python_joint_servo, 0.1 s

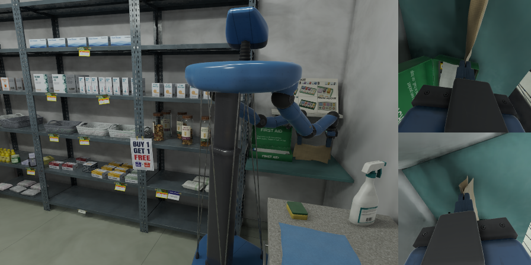R joints 12 48 61 4 -101 57, 707 -336 144, 15 4 -99, -92 -37 -15, 2. L joints -37 53 51 -6 -97 -28, 622 -160 144, 17 0 -99, -89 -44 -15, 2. Torso joints 696. Base. Camera -1097 -694 594, 72 66 -23, 68 -74 2
right.servo_j([0.213, 0.839, 1.069, 0.068, -1.766, 0.990])
right.gripper.move(0.002)
left.servo_j([-0.640, 0.925, 0.897, -0.101, -1.686, -0.492])
left.gripper.move(0.002)
torso.move(0.696)
base.move(0.000, 0.000, 0.000)

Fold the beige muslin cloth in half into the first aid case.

right.servo_j([0.232, 0.792, 1.195, 0.138, -1.772, 0.966])
left.servo_j([-0.672, 0.891, 0.999, -0.207, -1.721, -0.487])
